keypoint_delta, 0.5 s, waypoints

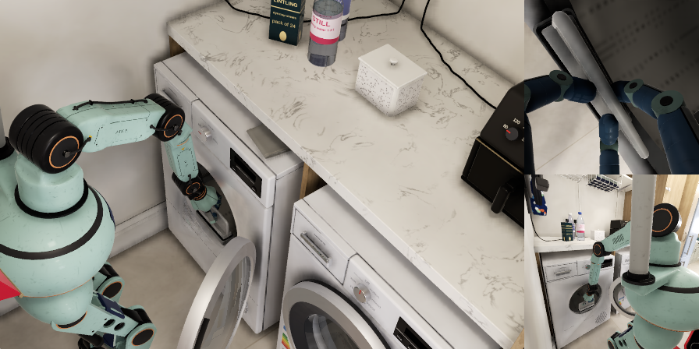R -83 1795 1478, 31 90 29, 91 -20 -35, 19, tips 0 -23 133, 5 3 146, -22 9 133. Camera 2201, 3 74 68, 100 -4 0

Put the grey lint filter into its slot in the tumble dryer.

R500518500504499498496501502t500501500i489493492m503502500
